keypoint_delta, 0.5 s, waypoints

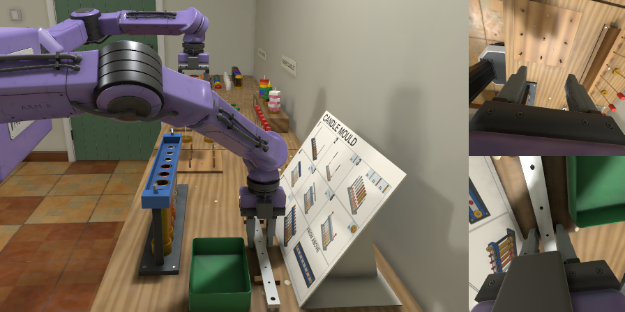R 69 474 725, 0 100 0, -100 0 -7, 32. L -125 241 1216, 0 100 0, 100 0 6, 66. Base. Camera 498, 1 35 94, 100 -2 0

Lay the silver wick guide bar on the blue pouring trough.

R500490500478500499522500502 L500500500 B500500500
